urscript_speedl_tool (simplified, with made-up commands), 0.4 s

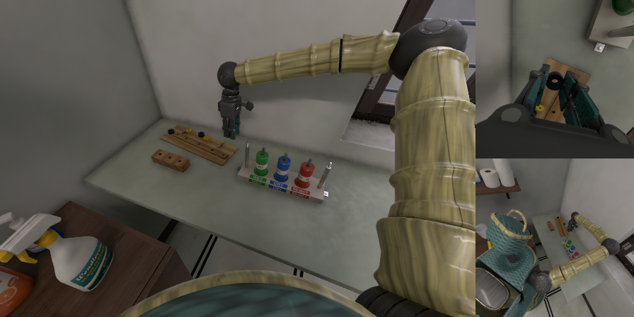R -26 461 648, 0 100 1, -43 1 -90, 28. Base. Head -13 44. Camera 1464, 0 69 72, 100 0 0

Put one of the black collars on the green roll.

speedl(in_tool([0.160, 0.079, -0.137, 0.01, 0.00, -0.07]), a=5)
rq_move(199)
set_base([0.000, 0.000, 0.000])
set_head([0.00, 0.00])
